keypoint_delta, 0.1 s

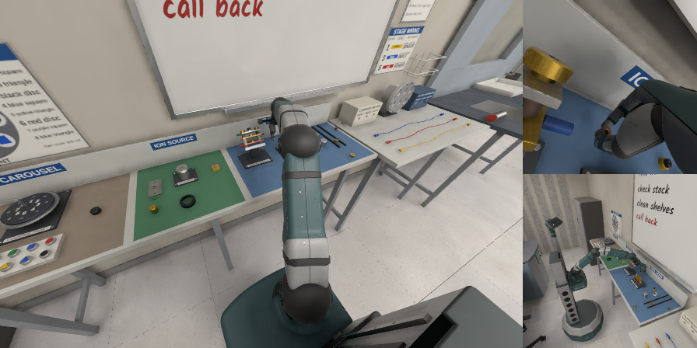R 60 507 821, 2 100 0, -6 0 100, 2, tips 15 35 124, 16 60 125, 6 44 67. Base. Head -27 44. Camera 566, 0 69 72, 100 0 0

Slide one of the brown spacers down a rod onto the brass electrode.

R528467476499500505501500496t501510497i501490497m500500497 B500500500
